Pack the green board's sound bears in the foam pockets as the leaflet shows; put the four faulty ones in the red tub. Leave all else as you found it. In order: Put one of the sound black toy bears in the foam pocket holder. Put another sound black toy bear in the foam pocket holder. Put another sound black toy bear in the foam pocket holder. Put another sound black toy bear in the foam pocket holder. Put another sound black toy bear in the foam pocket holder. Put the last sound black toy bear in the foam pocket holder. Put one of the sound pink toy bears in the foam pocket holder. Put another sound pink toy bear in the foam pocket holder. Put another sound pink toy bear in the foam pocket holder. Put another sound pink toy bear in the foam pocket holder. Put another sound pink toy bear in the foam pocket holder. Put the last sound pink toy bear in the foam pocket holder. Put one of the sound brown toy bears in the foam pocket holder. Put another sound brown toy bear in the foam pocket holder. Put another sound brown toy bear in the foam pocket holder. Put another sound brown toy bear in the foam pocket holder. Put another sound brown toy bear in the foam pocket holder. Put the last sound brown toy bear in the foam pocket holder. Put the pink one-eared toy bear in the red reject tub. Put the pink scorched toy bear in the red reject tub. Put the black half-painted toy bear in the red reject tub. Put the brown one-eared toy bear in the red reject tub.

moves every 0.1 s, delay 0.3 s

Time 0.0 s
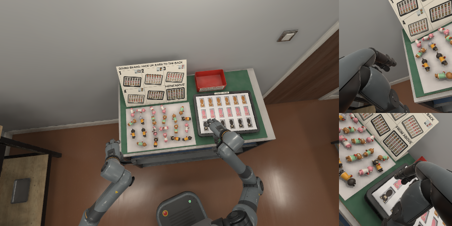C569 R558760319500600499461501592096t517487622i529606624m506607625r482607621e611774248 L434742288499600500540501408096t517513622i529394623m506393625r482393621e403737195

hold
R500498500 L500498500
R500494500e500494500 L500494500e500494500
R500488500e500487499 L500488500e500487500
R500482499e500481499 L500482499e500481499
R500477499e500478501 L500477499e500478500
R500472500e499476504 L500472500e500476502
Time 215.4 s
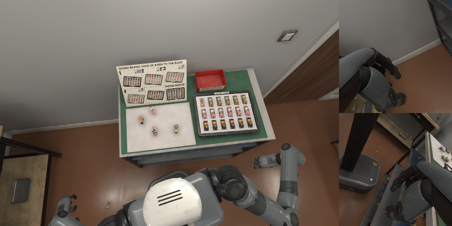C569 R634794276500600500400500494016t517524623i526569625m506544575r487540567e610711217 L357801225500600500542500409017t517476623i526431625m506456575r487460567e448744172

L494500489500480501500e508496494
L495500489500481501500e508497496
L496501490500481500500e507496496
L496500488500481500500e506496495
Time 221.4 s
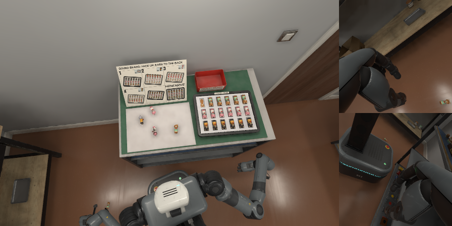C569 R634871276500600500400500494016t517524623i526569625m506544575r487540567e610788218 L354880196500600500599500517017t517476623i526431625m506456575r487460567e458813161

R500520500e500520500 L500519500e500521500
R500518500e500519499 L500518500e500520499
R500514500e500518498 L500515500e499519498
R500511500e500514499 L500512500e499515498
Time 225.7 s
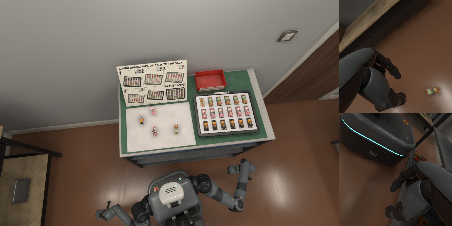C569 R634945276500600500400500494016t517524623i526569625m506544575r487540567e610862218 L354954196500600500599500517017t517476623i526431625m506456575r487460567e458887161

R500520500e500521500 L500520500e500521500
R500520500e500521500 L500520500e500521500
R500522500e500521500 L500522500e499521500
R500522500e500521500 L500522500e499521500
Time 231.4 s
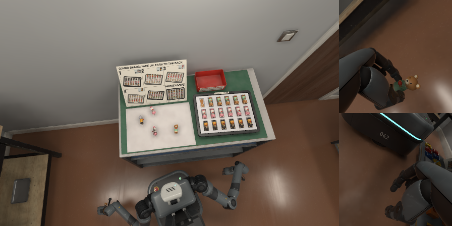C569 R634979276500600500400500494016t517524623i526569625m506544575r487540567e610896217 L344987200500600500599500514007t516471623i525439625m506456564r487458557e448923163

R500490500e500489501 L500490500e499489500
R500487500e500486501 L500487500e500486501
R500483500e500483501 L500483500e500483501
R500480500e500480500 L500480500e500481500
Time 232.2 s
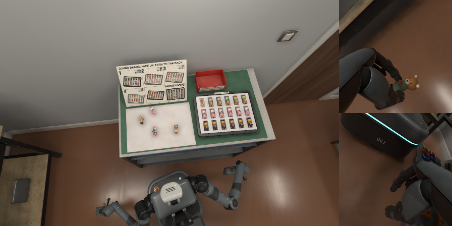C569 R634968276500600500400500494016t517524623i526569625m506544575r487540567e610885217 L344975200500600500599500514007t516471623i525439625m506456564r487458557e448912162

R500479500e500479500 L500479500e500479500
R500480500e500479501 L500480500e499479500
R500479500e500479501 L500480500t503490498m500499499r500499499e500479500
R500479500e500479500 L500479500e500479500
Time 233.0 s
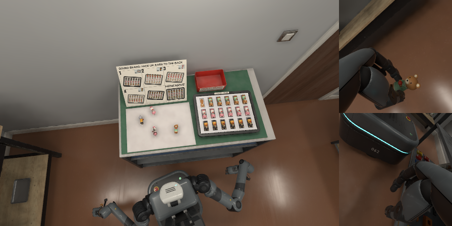C569 R634948276500600500400500494016t517524623i526569625m506544575r487540567e610866217 L344956200500600500599500514008t517471623i525439625m506455563r486457556e448894162

R500480500e500479501 L500480500e500480501
R500479500e500479500 L500479500e500479500
R500479500e500479500 L500478500e499479500
R500480500e500479500 L500479500e500479500
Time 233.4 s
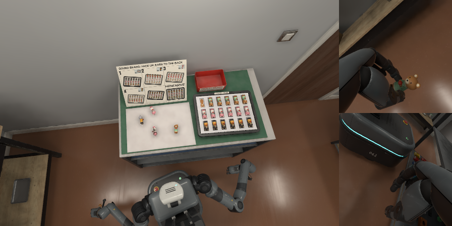C569 R634940276500600500400500494016t517524623i526569625m506544575r487540567e610858217 L344948200500600500599500514008t517471623i525439625m506455563r486457556e448885162

R500478500e500479500 L500479500e500479500
R500478500e500479500 L500479500e500479500
R500480500e500479500 L500480500e500479500
R500479500e500479500 L500478500e500479500
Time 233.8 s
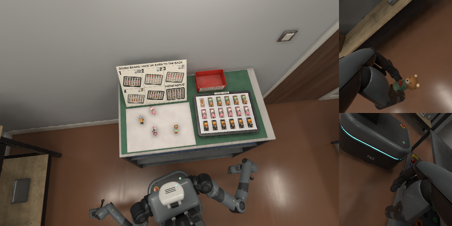C569 R634930276500600500400500494016t517524623i526569625m506544575r487540567e610848217 L344938200500600500599500514008t517471623i525439625m506455563r486457556e448876162

R500479500e500479500 L500479500e500479500
R500480500e500479501 L500480500e500479500
R500479500e500479501 L500480500e500479500
R500478500e500479500 L500478500e500479500
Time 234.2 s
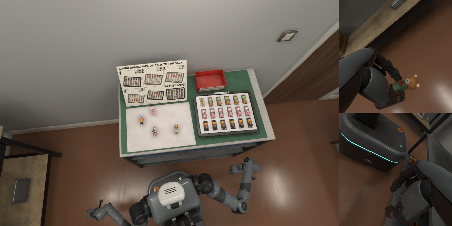C569 R634921276500600500400500494016t517524623i526569625m506544575r487540567e610839217 L344929200500600500599500514008t517471623i525439625m506455563r486457556e448867162

R500478500e500479500 L500478500e500479500
R500479500e500479500 L500478500e500479500
R500479500e500479500 L500479500e500479500
R500480500e500479501 L500480500e500479500
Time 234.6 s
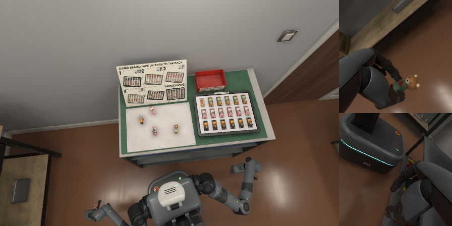C569 R634912276500600500400500494016t517524623i526569625m506544575r487540567e610830217 L344920200500600500599500514008t517471623i525439625m506455563r486457556e448857162

R500479500e500479501 L500480500e500479500
R500479500e500479500 L500479500e500479500
R500479500e500479500 L500478500e500479500
R500479500e500479500 L500479500e500479500
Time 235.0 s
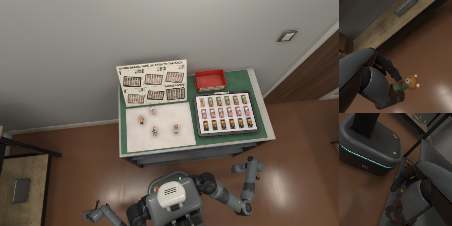C569 R634903276500600500400500494016t517524623i526569625m506544575r487540567e610821217 L344911200500600500599500514008t517471623i525439625m506455563r486457556e448848162

R500479500e500479500 L500479500e500479500
R500480500e500480501 L500480500e500479500
R500482500e500480501 L500481500e500480501
R500485500e500482502 L500485500e499481502
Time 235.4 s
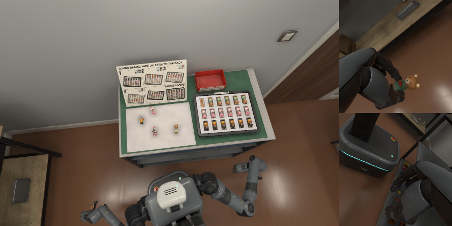C569 R634894276500600500400500494016t517524623i526569625m506544575r487540567e610812217 L344902200500600500599500514008t517471623i525439625m506455563r486457556e448839162

R500488500e500486502 L500488500e499485501
R500492500e500491501 L500491500e500490501
R500495500 L500495500
hold
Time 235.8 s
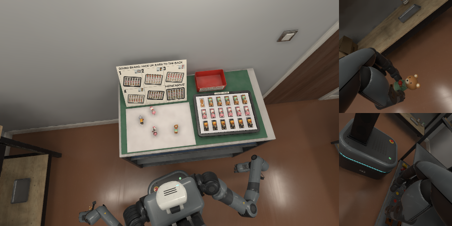C569 R634888276500600500400500494016t517524623i526569625m506544575r487540567e610805217 L344895200500600500599500515008t517471623i525439625m506455563r486457556e448831163

hold
hold
hold
R500499500
R500497500e500496500 L500496500e499496500
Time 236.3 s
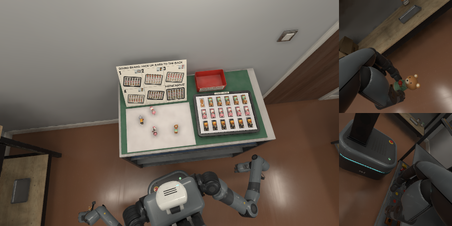C569 R634887276500600500400500494016t517524623i526569625m506544575r487540567e610804217 L344894200500600500599500514008t517471623i525439625m506455563r486457556e448830163

R500493500e500493500 L500493500e499493500
R500490500e500489500 L500490500e499489500
R500486500e500487500 L500487500e500487500
R500483500e500483500 L500483500e500483500
R500480500e500480500 L500480500e500480500
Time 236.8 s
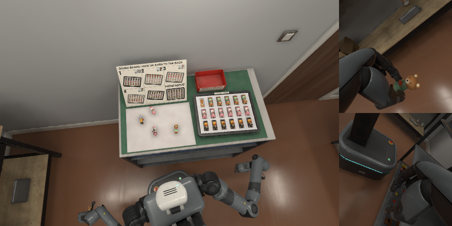C569 R634884276500600500400500494016t517524623i526569625m506544575r487540567e610801217 L344892200500600500599500514008t517471623i525439625m506455563r486457556e448828163

R500477500e500478500 L500477500e500478500
R500474500e500476499 L500474500e500477499
R500474500e500476499 L500474500e500477499
R500476500e500477500 L500476500e499478499
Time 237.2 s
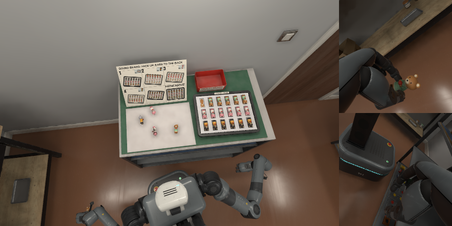C569 R634875276500600500400500494016t517524623i526569625m506544575r487540567e610793217 L344883200500600500599500514008t517471623i525439625m506455563r486457556e448819163

R500477500e500478500 L500477500e500479499
R500480500e500480500 L500479500e500480500
R500480500e500480500 L500480500e500480500
R500481500e500480501 L500481500e500480500
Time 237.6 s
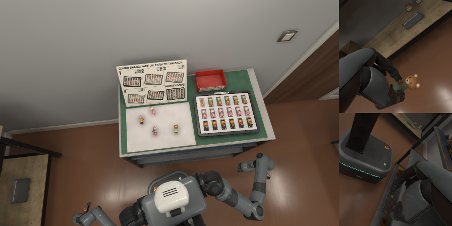C569 R634865276500600500400500494016t517524623i526569625m506544575r487540567e610783217 L344873200500600500599500514008t517471623i525439625m506455563r486457556e448810162

R500479500e500479500 L500479500e500479500
R500478500e500479500 L500478500e500479500
R500479500e500479500 L500479500e500479500
R500480500e500480501 L500480500e500479500
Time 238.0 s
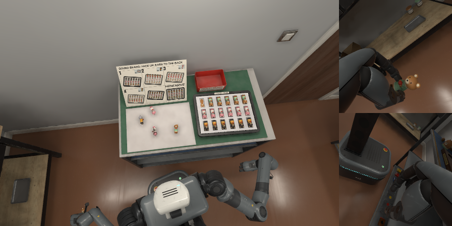C569 R634856276500600500400500494016t517524623i526569625m506544575r487540567e610774217 L344864200500600500599500514008t517471623i525439625m506455563r486457556e448801162

R500479500e500479500 L500479500e500479500
R500479500e500479500 L500479500e500479500
R500479500e500479501 L500480500e500479500
R500478500e500479500 L500478500e500479500
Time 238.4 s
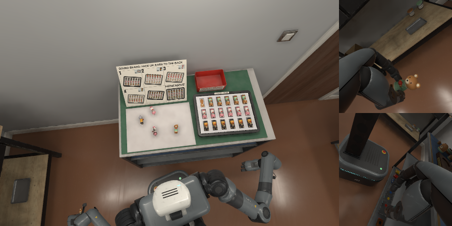C569 R634847276500600500400500494016t517524623i526569625m506544575r487540567e610765217 L344855200500600500599500514008t517471623i525439625m506455563r486457556e448792162

R500479500e500479500 L500478500e500479500
R500480500e500479500 L500479500e500479500
R500479500e500479500 L500479500e500479500
R500479500e500479500 L500479500e500479500
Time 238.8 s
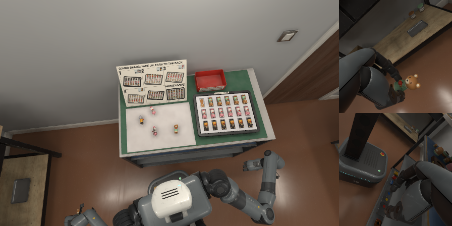C569 R634838276500600500400500494016t517524623i526569625m506544575r487540567e610756217 L344845200500600500599500514008t517471623i525439625m506455563r486457556e448783162

R500479500e500479500 L500480500e500479500
R500479500e500479500 L500479500e500479500
R500479500e500479501 L500479500e500479500
R500479500e500479500 L500479500e500479500
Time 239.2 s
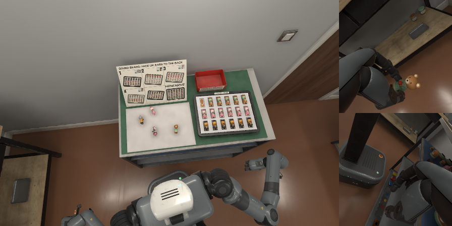C569 R634829276500600500400500494016t517524623i526569625m506544575r487540567e610747217 L344837200500600500599500514008t517471623i525439625m506455563r486457556e448774162

R500479500e500479500 L500479500e500479500
R500479500e500479500 L500478500e500479500
R500479500e500479500 L500479500e500479500
R500480500e500480501 L500480500e500480500
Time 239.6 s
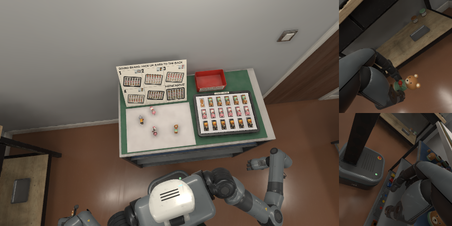C569 R634820276500600500400500494016t517524623i526569625m506544575r487540567e610738217 L344828200500600500599500514008t517471623i525439625m506455563r486457556e448765162

R500479500e500480500 L500479500e500480500
R500479500e500480500 L500479500e500480500
R500480500e500480500 L500480500e500479500
R500480500e500479501 L500480500e499479500
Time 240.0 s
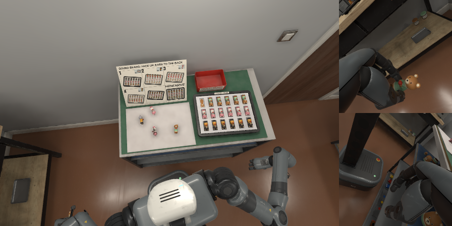C569 R634811276500600500400500494016t517524623i526569625m506544575r487540567e610729217 L344819200500600500599500514008t517471623i525439625m506455563r486457556e448756162

R500480500e500479501 L500479500t503489497e499479500
R500479500e500479500 L500479500e500479500
R500481500e500480501 L500481500e500480501
R500484500e500481502 L500485500e500481502
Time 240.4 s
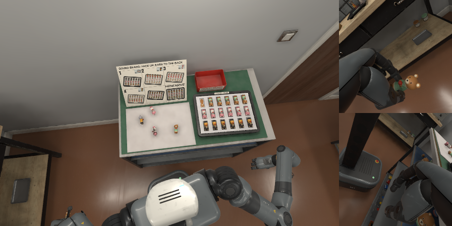C569 R634802276500600500400500494016t517524623i526569625m506544575r487540567e610720217 L344810200500600500599500514008t517471623i525439625m506455563r486457556e448747162

R500488500e500485502 L500488500e500484502
R500491501e500490501 L500491500e500490501
R499495501 L500495500e500495500
hold
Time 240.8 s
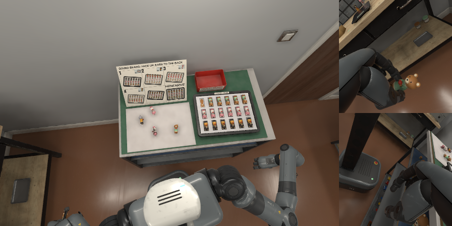C569 R634795276500600500400500494016t517524623i526569625m506544575r487540567e610712217 L344803200500600500599500514008t517471623i525438625m506455563r486457556e448739163

R500499499
hold
hold
hold
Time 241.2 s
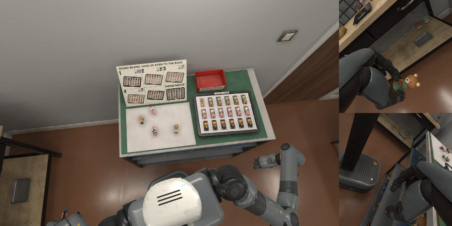C569 R634794276500600500400500494016t517524623i526569625m506544575r487540567e610711218 L344802200500600500599500514008t517471623i525438625m506455563r486457556e448738163

R499497502 L502495511
R497495503 L504490525500501500500
R495492506 L506485542500503500500
R493490508e497504498 L508481554499505500500
R492486510500499500500e495509499 L509478562500508500500
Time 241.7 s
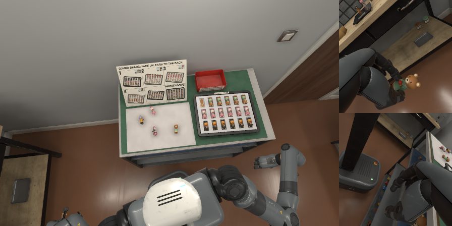C569 R633793276500600500400500494016t517524623i526569625m506544575r487540567e610710217 L344801203500600500599500514008t517471623i525438625m506455563r486457556e448739164

R490484512e497506500 L509477563500511499500
R488481514500498500500e501500501 L509477562500515499500
R486479515500497500500 L510477562500517500500
R486478515500496500500 L511478560500519500500e474502514
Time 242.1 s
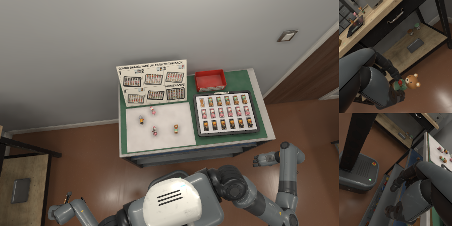C569 R630788280500600500400500493016t517524623i526569625m506544575r487540567e609712217 L348792226500600500600500505008t517471623i525438625m506455563r486457556e442743170

R486478516499495501500 L513479559500519499500e473500515
R485480517500495501500 L516480557501519499500e475501517
R483482518500495500500 L521482556501519499500
R482483518500495500500 L527483554501520500500
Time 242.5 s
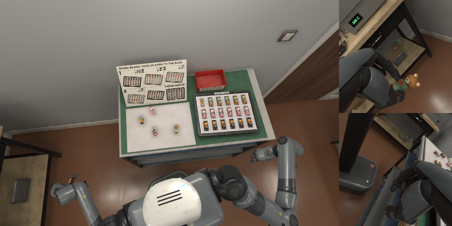C569 R625779286500600500401500488016t517524623i526569625m506544575r487540567e611710218 L352783252500600499598500479008t517471623i525438625m506455563r486457556e431744177

R482484518500495500500 L531484552500519500500
R481486519500495501500 L536487549500519500500
R480488520500495501500 L541489546501519499500
R480490520500495500500 L545491542501519499500e491501517
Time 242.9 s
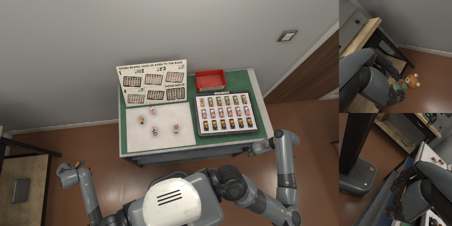C569 R617772294500600500402500481016t517524623i526569625m506544575r487540567e613710222 L362775276500600499588500452008t517471623i525438625m506455563r486457556e423745186

R479492520500495500500 L549492538501519499500e492501517
R478493519500495500500e509495518 L552494534500519499500
R478495520500495501500e509494519 L554496532500519499500
R478497520500495501500 L555497531501519500500t501490497
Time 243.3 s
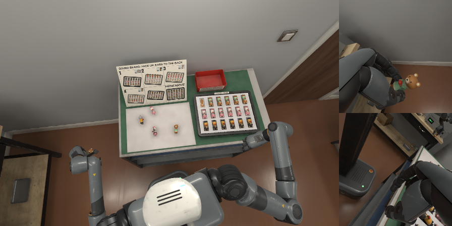C569 R609767303500600500404500473016t517524623i526569625m506544575r487540567e616711229 L380771295500600499571500430008t517471623i525438625m506455563r486457556e419746194

R477499521501495500500 L555497530501520499500
R477500520500496500500 L555498529500520499500
R477499519500496500500 L555498529500519499500
R477499520500495500500 L555497529501519499500
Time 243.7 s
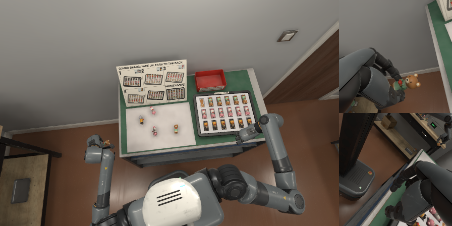C569 R599765311500600499406500466016t517524623i526569625m506544575r487540567e619710238 L404769309499600499549500413008t517471623i525438625m506455563r486457556e418748202

R477500520501495501500 L555497529501519499500
R477500520501495501500 L556498529500519499500
R478500520500496500500 L556498530500519499500
R479500519500497500500 L557499531501518499500
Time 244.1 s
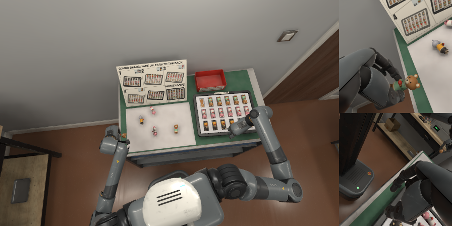C569 R589765320500600499409500460016t517524623i526569625m506544575r487540567e620711249 L427768321500600499522500402007t516471623i525438625m506455563r486457556e419749215

R480500517500497500500 L558502531501517499500
R482499515 L558510530501515499500
R485499513501499501500 L556519529501512499500
R488500511e499499513 L550528525500508499500e513494530
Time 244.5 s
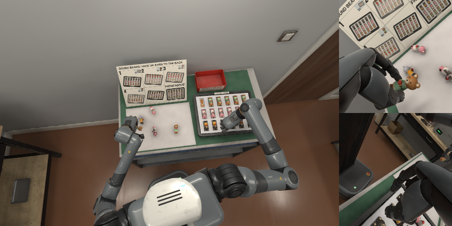C569 R580765329500600499411500454016t517524623i526569625m506544575r487540567e619713260 L452768335500600499494499400007t516471623i525438625m506455563r486457556e423748232

R490500508 L541532521500505500500e506491526
R492499506500500500500 L528529515501503499500e502492519
R494499504 L517521509501501499500e499493512
L506511503e497496506
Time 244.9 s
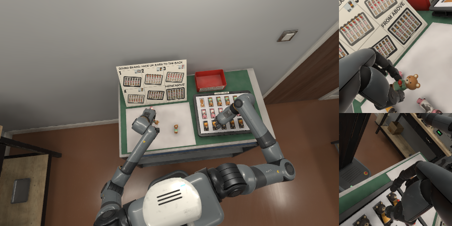C569 R574765334500600500412500453016t517524623i526569625m506544575r487540567e618713266 L475777346499600499478499402007t516471623i525438625m506455563r486457556e429745246

hold
L499500500
hold
L500501500
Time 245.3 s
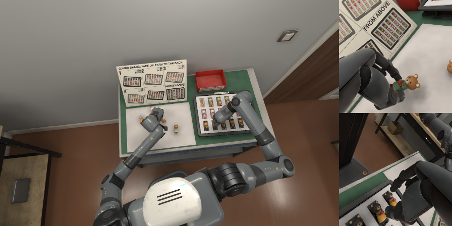C569 R572765336500600500412500453016t517524623i526569625m506544575r487540567e618713267 L481784350500600499476499403007t516471623i525438625m506455563r486457556e428743250

L500507500
L499513500
L500515500e497498500
L500515499e492495503
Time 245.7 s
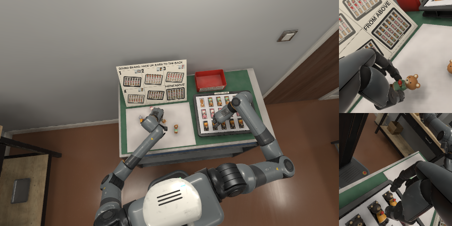C569 R572765336500600500412500453016t517524623i526569625m506544575r487540567e618713267 L481785350500600500477500403007t516471623i525438625m506455563r486457556e429743249

L499512499e494497502
L499510499t502492498i499507498e498500500
L500506500t501497499i500502499
Lt500501500i500499500
